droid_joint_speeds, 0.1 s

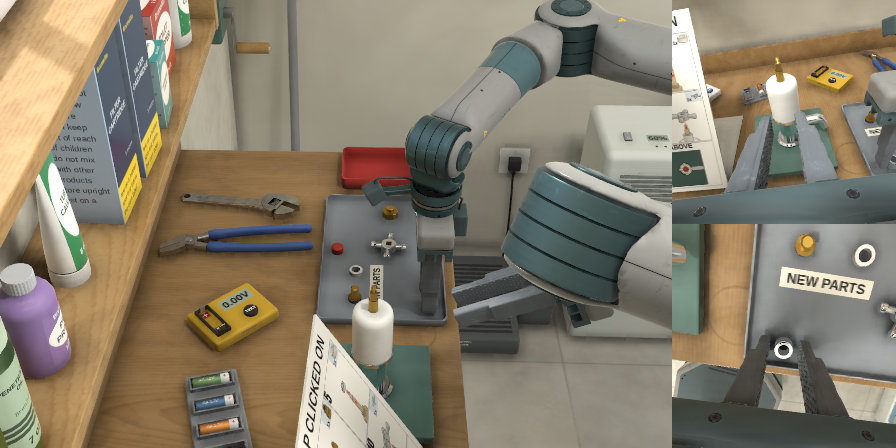R joints 89 29 -93 97 -91 86 -122, 623 -125 864, 0 0 -100, 16 -99 0, 33. L joints 112 6 -118 137 46 -108 142, 566 44 1010, 90 14 -42, 16 -99 0, 26. Torso joints 642. Base. Camera 554 853 1775, 16 -76 -62, -98 -20 -1

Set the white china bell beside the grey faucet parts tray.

[0.29, -0.01, 0.13, -0.02, 0.28, 0.24, -0.01, 0.74, 0.00, 0.00, 0.00, 0.00, 0.00, 0.00, 0.00, 0.79, -0.001, 0.000, 0.000, 0.00]
